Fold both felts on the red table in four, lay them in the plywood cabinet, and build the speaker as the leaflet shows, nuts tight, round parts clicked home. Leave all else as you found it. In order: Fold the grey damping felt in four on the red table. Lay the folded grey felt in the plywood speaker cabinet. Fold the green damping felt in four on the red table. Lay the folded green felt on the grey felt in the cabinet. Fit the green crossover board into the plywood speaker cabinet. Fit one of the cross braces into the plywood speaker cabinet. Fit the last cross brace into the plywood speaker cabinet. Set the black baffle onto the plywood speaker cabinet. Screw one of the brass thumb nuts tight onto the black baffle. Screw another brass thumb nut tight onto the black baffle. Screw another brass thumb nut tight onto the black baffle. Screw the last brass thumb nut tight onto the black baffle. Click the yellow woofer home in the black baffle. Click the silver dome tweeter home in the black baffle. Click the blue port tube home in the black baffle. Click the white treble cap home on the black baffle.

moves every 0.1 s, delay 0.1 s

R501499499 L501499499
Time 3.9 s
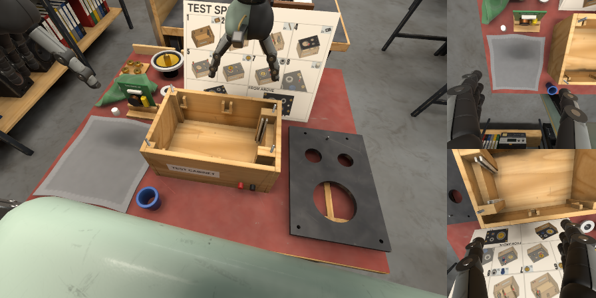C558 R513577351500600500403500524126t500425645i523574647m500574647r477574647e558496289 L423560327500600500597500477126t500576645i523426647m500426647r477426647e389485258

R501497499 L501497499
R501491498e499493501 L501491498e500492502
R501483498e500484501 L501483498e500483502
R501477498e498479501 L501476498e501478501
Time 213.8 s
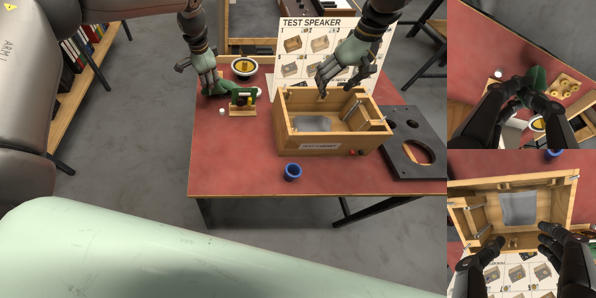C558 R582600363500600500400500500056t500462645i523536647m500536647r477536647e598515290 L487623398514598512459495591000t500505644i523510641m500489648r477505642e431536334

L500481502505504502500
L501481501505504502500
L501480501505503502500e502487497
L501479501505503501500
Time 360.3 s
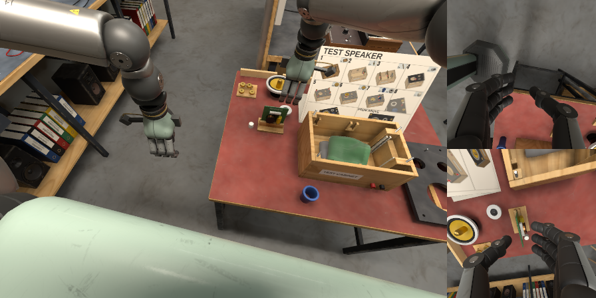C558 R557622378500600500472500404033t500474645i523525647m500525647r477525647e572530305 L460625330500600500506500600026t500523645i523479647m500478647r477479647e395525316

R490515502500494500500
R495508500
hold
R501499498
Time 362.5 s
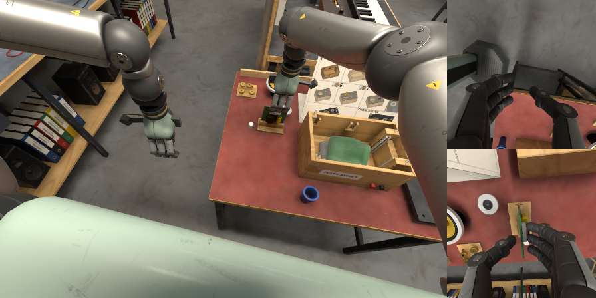C558 R553638381500600500481500402018t500482644i523517646m500517646r477517646e565544308 L460625330500600500506500600026t500523645i523479647m500478647r477479647e395525316

R501504498
Rr500501500
hold
hold
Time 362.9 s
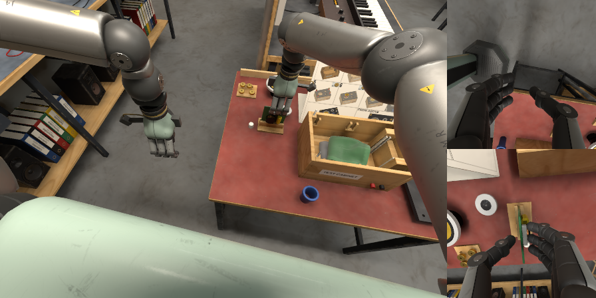C558 R553640381500600500481500402020t500480645i523518647m500518647r477519647e564546308 L460625330500600500507500600026t500523645i523479647m500478647r477479647e395525316

hold
Rt500501500i500498500m500498500r500498500
Rt500505500i500495500m500495500r500495500
Ri500495500m500495500r500495500
Rt500505500i500495500m500495500r500495500
Rt500505500i500495500m500494500r500495500
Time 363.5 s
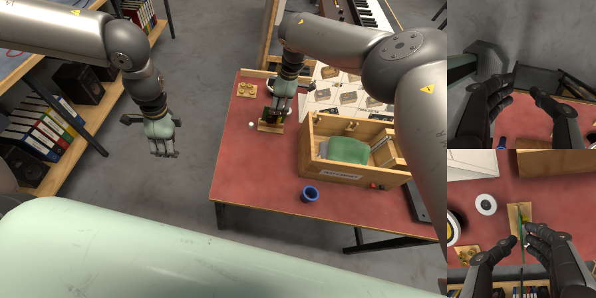C558 R553640381500600500481500402012t500484645i523514647m500514647r477514647e564546308 L460625330500600500506500600026t500523645i523479647m500478647r477479647e395525316

Rt500505500i500495500m500494500r500495500
Rt500505500i500495500m500494500r500495500
Rt500505500i500495500m500494500r500495500
Rt500501500i500498500m500499500r500497500
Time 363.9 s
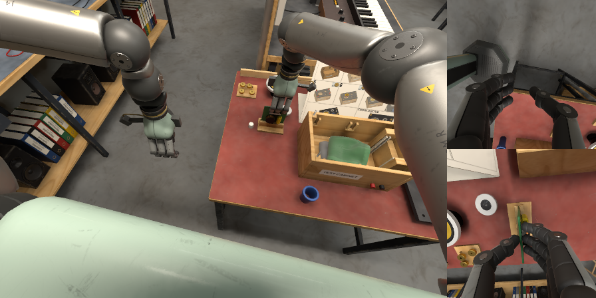C558 R553640381500600500481500402002t500489645i523508647m500508647r477509647e564546308 L460625330500600500507500600026t500523645i523479647m500478647r477479647e395525316

Rt500509496i500496498m500495497r500496498
Rt500519490i500491495m500490494r500491495
Rt500525485i500487493m500486493r500488493
Ri500488494
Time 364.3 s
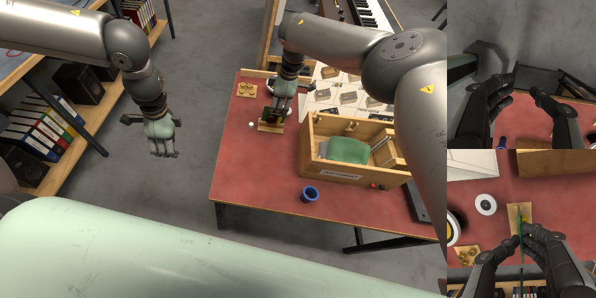C558 R553641381500600500481500402000t500490644i523507646m500507646r477507646e564546308 L460625330500600500506500600026t500523645i523479647m500478647r477479647e395525316

Ri500487494r500488494
Rm500486494
hold
R500499497
hold
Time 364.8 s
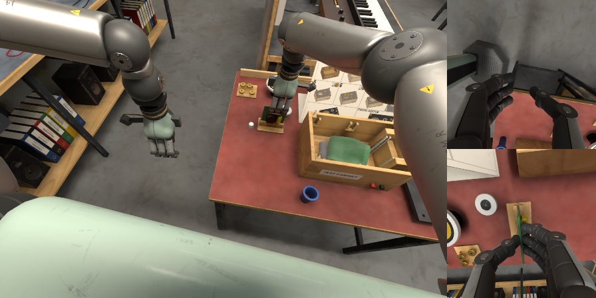C558 R553640381500600500481500402000t500491644i523506646m500507646r477507646e564546308 L460625330500600500507500600026t500523645i523479647m500478647r477479647e395525316

hold
hold
R501497497
R501494497
R501490498
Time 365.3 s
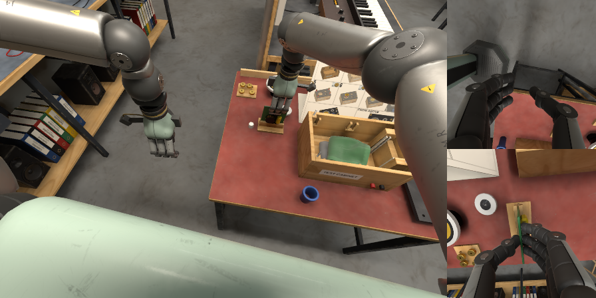C558 R553640381500600500481500402000t500491644i523506646m500507646r477507646e565545308 L460625330500600500506500600026t500523645i523479647m500478647r477479647e395525316

R501487498
R501484498
R501482497
R501480497500501500500
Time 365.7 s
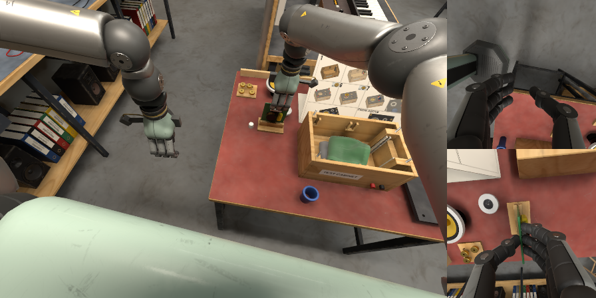C558 R553635381500600500481500402000t500491644i523506646m500507646r477507646e565542308 L460625330500600500507500600026t500523645i523479647m500478647r477479647e395525316

R501479497500503500500
R501477493500507501500
R503472489500510501500
R505471487500511500500
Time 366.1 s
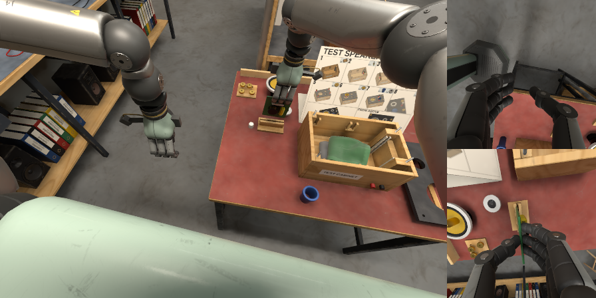C558 R553627380500600500476500403000t500491644i523507646m500507647r477507646e567537307 L460625330500600500506500600026t500523645i523479647m500478647r477479647e395525316

R504473485500511500500
R505475485500513500500
R507478484500515500500e514482492
R509479483500517500500e515479490
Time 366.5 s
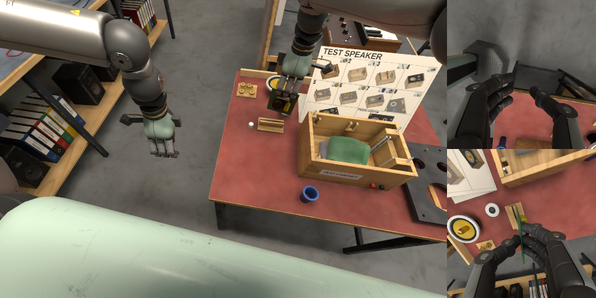C558 R554615375500600501459501409000t500491644i523507646m500507647r477507646e575528304 L460625330500600500507500600026t500523645i523479647m500478647r477479647e395525316

R512480481500517500500e516480489
R513482481500517501500e517483489
R514485481499517501500e516486489
R516488482499517500500t500523487m500485493r500488495e517490489
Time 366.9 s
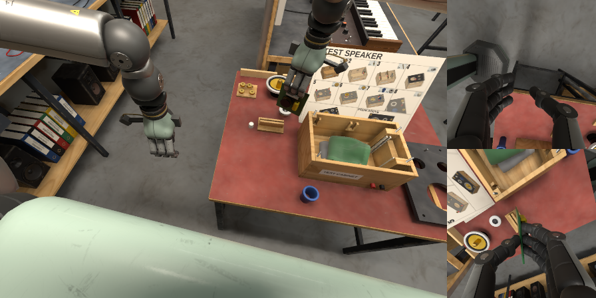C558 R559607368500600501437501422000t500491644i523507646m500507647r477507646e584519298 L460625330500600500506500600026t500523645i523479647m500478647r477479647e395525316

R517492483500517500500e519495490
R518494483500517500500e519495489
R520495482500517500500e518493488
R522495482500517500500e519495487
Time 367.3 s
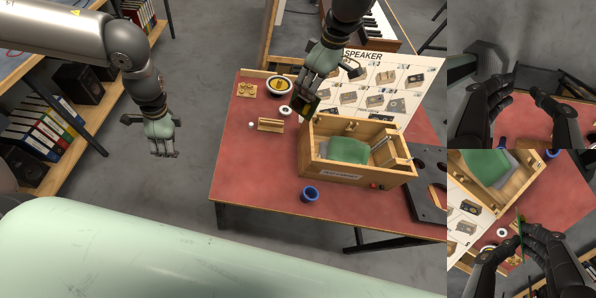C558 R566603361500600500419501441000t500491644i523507646m500507647r477507646e593515292 L460625330500600500507500600026t500523645i523479647m500478647r477479647e395525316

R523496481499517501500e521499487
R525496482499517501500e521501487
R526497484500517500500e518497486
R527498485500517500500e515494485
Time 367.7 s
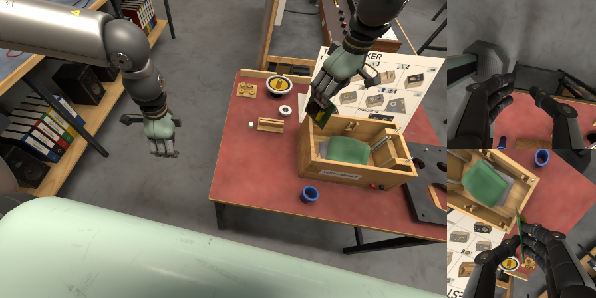C558 R575602354500600500407500464000t500491644i523507646m500507647r477507646e603513286 L460625330500600500507500600026t500523645i523479647m500478647r477479647e394525316

R528498486500517500500e515497486
R529498488500514500500
R530499490500512500500
R531500490500509499500
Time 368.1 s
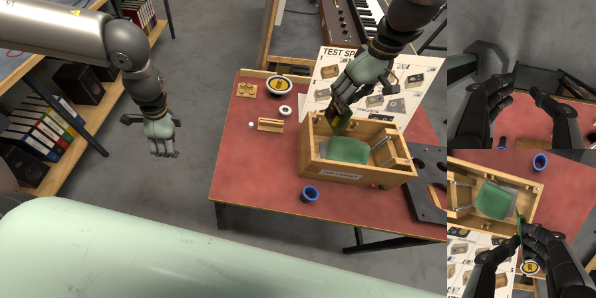C558 R588601348500600500401500488000t500491644i523507646m500507647r477507646e611512279 L460625330500600500506500600026t500523645i523479647m500478647r477479647e394525316

R532500490500508499500
R533500490500507500500
R534501490500507500500
R535501490500507500500e510503490
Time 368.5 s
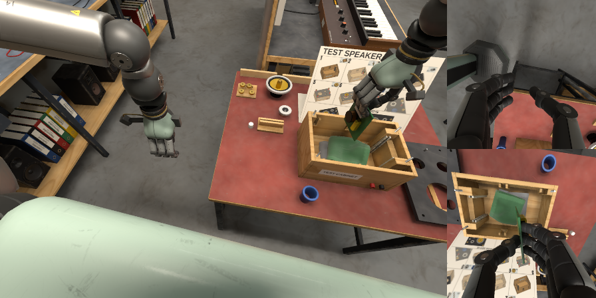C558 R601602344500600500400500501000t500491644i523507646m500507647r477507646e618514273 L460625330500600500506500600026t500523645i523479647m500478647r477479647e394525316

R535501490500507500500e508502491
R533501491500507499500
R533502491500507499500
R531502491500506500500
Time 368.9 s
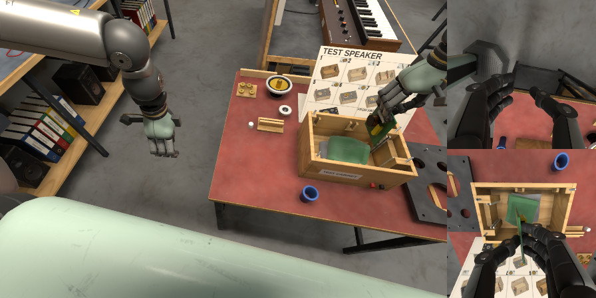C558 R617603340500600500401500512000t500491644i523507646m500507647r477507646e622515268 L460625331500600500507500600026t500523645i523479647m500478647r477479647e394525316

R530502491500505500500
R529503492
R528504493500501499500
R527505494
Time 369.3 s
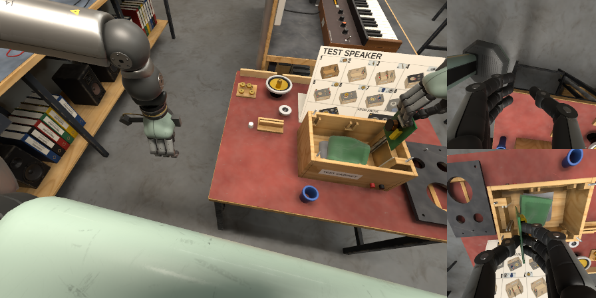C558 R630604337500600500402500518000t500491644i523507646m500507647r477507646e626517264 L460625331500600500507500600026t500523645i523479647m500478647r477479647e394525316

R525505494
R520504495
R513503496
R506501498
